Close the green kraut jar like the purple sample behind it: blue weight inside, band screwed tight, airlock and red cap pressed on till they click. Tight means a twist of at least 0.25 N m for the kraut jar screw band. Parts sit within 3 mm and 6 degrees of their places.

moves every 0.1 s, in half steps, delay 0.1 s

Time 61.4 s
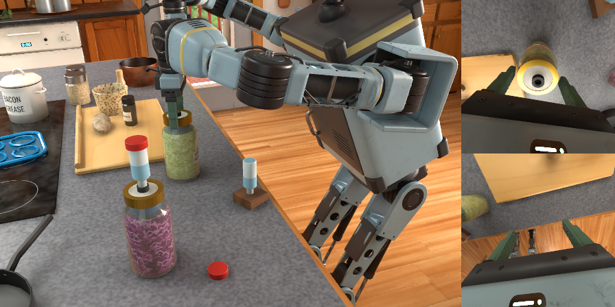C527 R458587579499600500471500596094e488556646 L462608510499600500496500400088e513565454

R500500500 L500492500
L500470500
L504452499502496499500
L514452491506488495500
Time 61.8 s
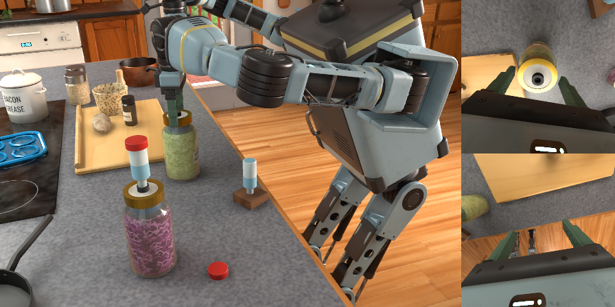C527 R458587579499600500471500596094e488556646 L462604510499600500497500400088e513563454

L520464483510478494500e515486472
L526476478514472491500e516492463
L528486477515470490474
L529494478515470490500
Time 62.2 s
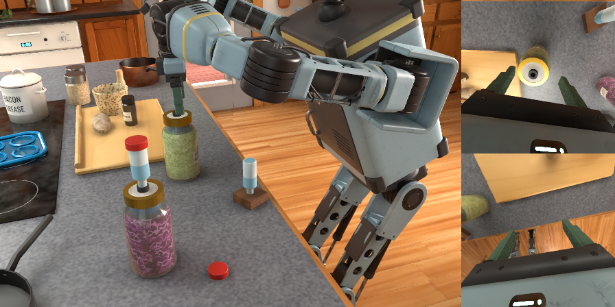C527 R458587579499600500471500596094e488556646 L467597507504600509514508401088e517561447

L527492480515470490500
L527490480517470489500
L526490478517470489500
L526492478515470490500
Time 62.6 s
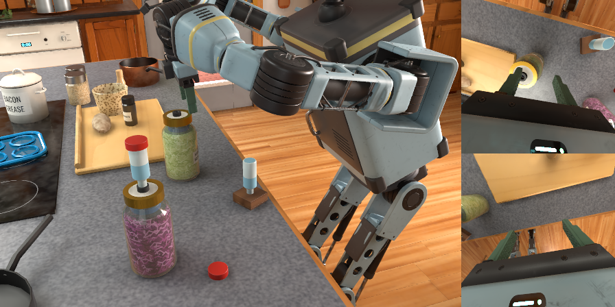C527 R458587579499600500471500596094e488556646 L473595502507597522537518409062e522564437

L526492478515470490500e533508452
L529490478515470490500e534506453
L528490477515472490500e537508454
L529492476515472490500
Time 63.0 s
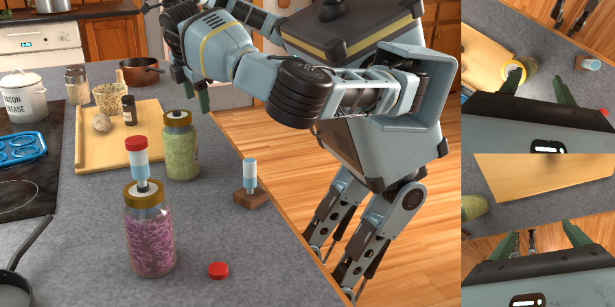C527 R458587579499600500471500596094e488556646 L479593497507594534558524422062e529566427

L531494474517470489500
L531498472517470489500
L533496470516470492500
L534496469516470492500
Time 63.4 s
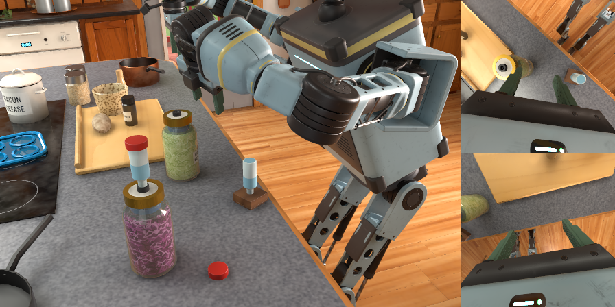C527 R458587579500600500471500596094e488556646 L484592492505589545573527438062e536569419

L534498469515470490500
L533498467515470490500
L533498467515470490500
L534498466517470489500e569510464
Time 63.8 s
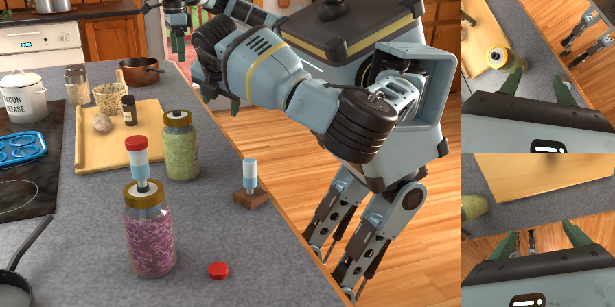C527 R458587579499600500471500596094e488556646 L493591485498582557589528463062e552573407

L533496467515472490500e571506467
L533496467515472490500
L533500467515470490500
L531510469515470490500
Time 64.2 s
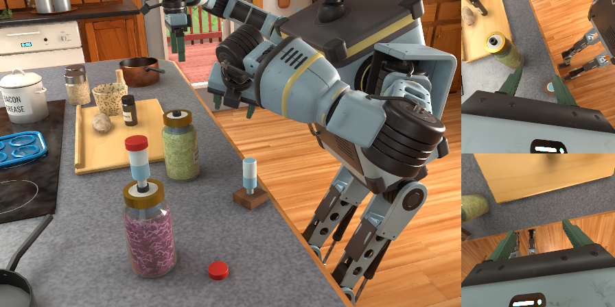C527 R458587579499600500471500596094e488556646 L499590479491576565596525484062e564575402

L530520470515470490500
L527538473515470490500
L524556475516470492500
L520574478516472492500
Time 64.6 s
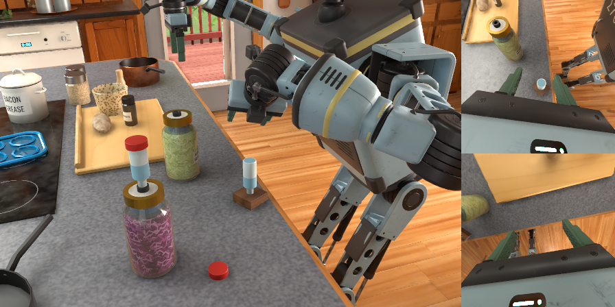C527 R458587579499600500471500596094e488556646 L506597472479568570598517512062e586580398

L516586479515472490500
L515592480515470490500
L516592482515470490500
L516582484512474493500
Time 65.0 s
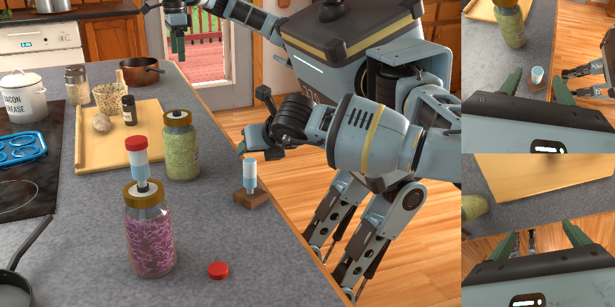C527 R458587579500600500471500596094e488556646 L510615467468561572593507535062e600584399

L511566485509480495500
L507546489506486495500
L505528493505492496500
L503512497
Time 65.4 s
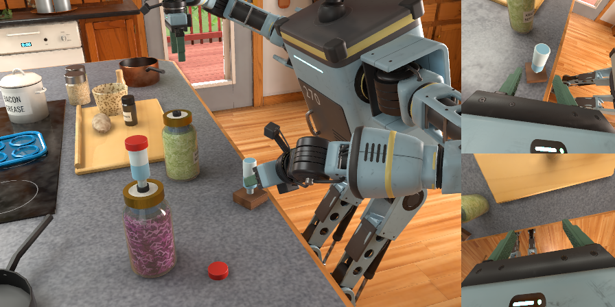C527 R458587579499600500471500596094e488556646 L512628465461558571588501548062e605584399

hold
hold
hold
L488512520
L478522539500498500500
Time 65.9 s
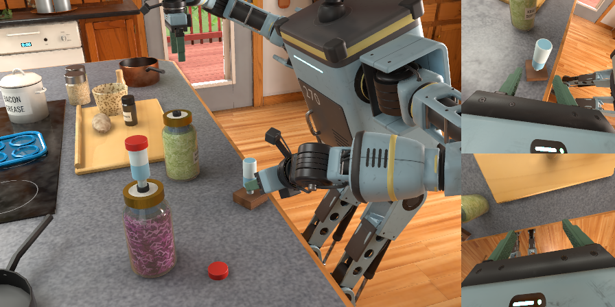C527 R458587579499600500471500596094e488556646 L512629465460558571587500549062e604585399

L471522550
L470518551e442514496
L474514550e443510498
L478508542
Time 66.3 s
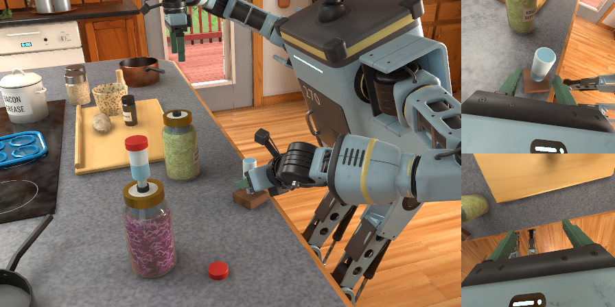C527 R458587579499600500471500596094e488556646 L505634475460558571587500549062e592588398

L488504526
hold
L500500500
hold
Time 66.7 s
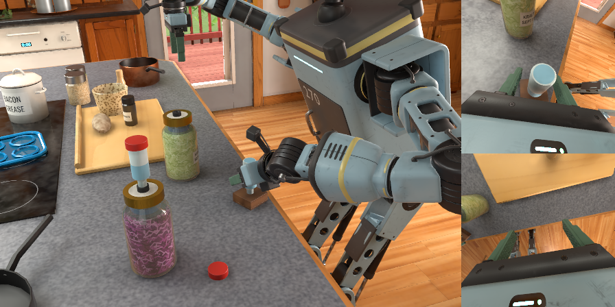C527 R457587579499600500471500596094e488556646 L503635480460558571587500549062e588589398

hold
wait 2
L500502497
hold
hold
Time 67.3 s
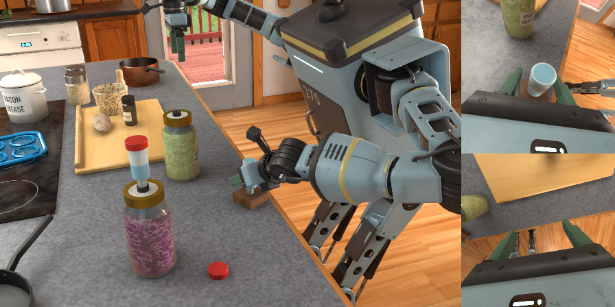C527 R458587579499600500471500596094e488556646 L503635480460558571587500549062e588589398

hold
L500500500500500500460
L500500500500500500460
L500500500500500500460
L500500500500500500460
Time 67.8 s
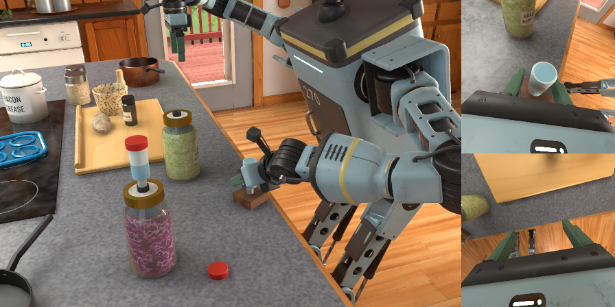C527 R458587579499600500471500596094e488556646 L503635479460558571587500549038e588589398

L500500500500500500468
hold
L500488500
L500466500
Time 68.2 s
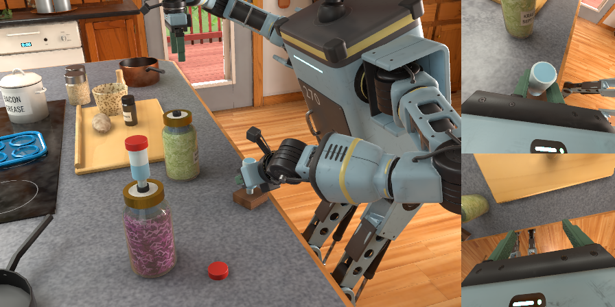C527 R458587579499600500471500596094e488556646 L503635479460558571587500549031e588589398

L494446505
L483432511502496499500
L465426521502492499500
L448428531501488502500
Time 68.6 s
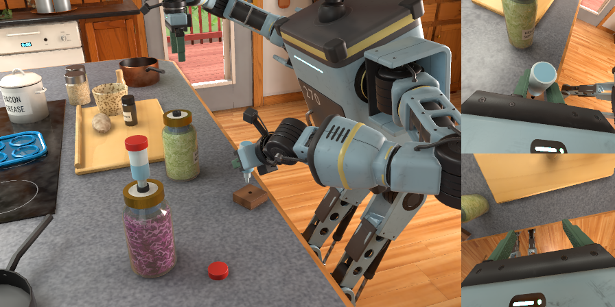C527 R458587579499600500471500596094e488556646 L499620482458558570585499552031e585586398

L435434538501484502500e427476509
L434436539500484500500e421470514
L434434539500484500500e419468518
L435436538500484500500e421470521
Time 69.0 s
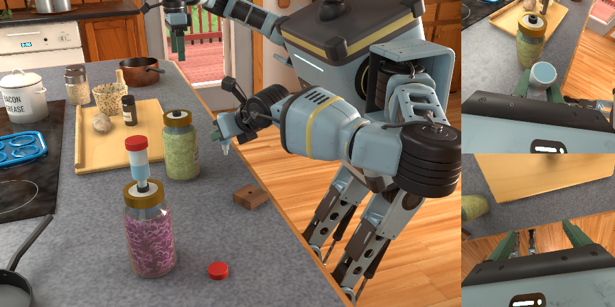C527 R458587579500600500471500596094e488556646 L485606490450558564579500562031e568580401

L435434538501484502500e425462529
L435432538501482502500e427458535
L435436538500482500500
L435438538500484500500
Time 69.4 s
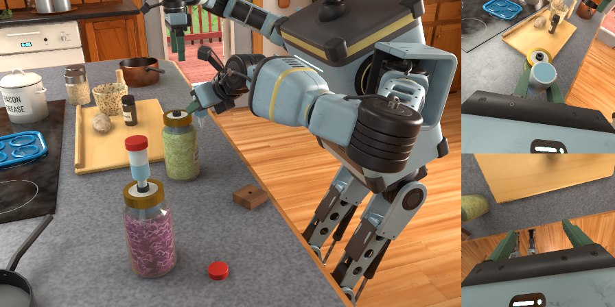C527 R458587579499600500471500596094e488556646 L471592498442558558570500571031e552572408

L437450537501484502500
L440476534501480502500
L452496527500482500500
L467504520500488500500
